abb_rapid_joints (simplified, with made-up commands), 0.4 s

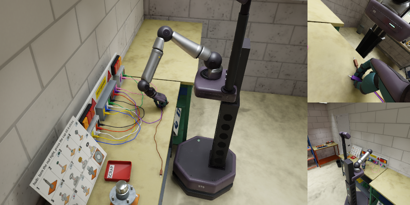R joints -3 64 38 95 147 -75 35, 368 159 876, 4 -10 -99, -91 -41 1, 10, tips 15 35 124, 24 58 126, 6 63 125, -10 40 66, -22 39 59. Torso joints 768. Base. Camera 54 1603 2070, 19 -76 -62, -97 -24 0
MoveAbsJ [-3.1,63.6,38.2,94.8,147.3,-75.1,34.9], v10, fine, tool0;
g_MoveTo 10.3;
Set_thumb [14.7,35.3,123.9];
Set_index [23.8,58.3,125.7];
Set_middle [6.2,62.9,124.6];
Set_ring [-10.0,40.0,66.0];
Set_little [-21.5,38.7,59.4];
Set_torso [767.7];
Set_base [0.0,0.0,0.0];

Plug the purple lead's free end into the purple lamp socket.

MoveAbsJ [-3.2,63.8,38.0,94.7,147.0,-74.6,35.0], v10, fine, tool0;
g_MoveTo 0.0;
Set_thumb [20.1,70.8,105.1];
Set_index [19.6,38.1,116.7];
Set_middle [5.1,42.6,115.8];
Set_ring [-10.0,40.0,60.5];
Set_little [-20.3,40.1,55.4];
